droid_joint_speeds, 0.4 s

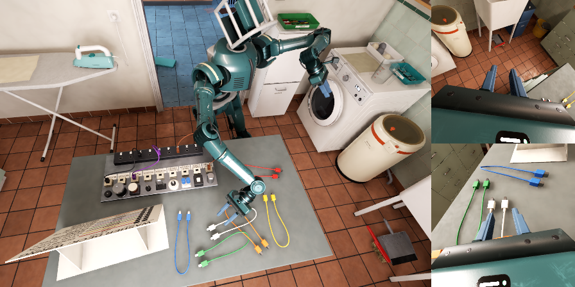R joints 90 44 -119 62 -126 90 121, 539 -552 50, -7 -81 -58, -100 9 0, 39. L joints 116 42 -88 119 -113 98 88, 494 176 317, 73 20 -65, 27 -96 1, 28. Torso joints 388. Base. Camera 651 -783 968, -38 43 -82, 69 72 6

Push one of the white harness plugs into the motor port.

[-0.12, 0.06, -0.01, -0.20, -0.03, -0.21, -0.08, 0.69, 0.00, 0.00, 0.00, 0.00, 0.00, 0.00, 0.00, 0.75, 0.000, 0.000, 0.000, 0.000]
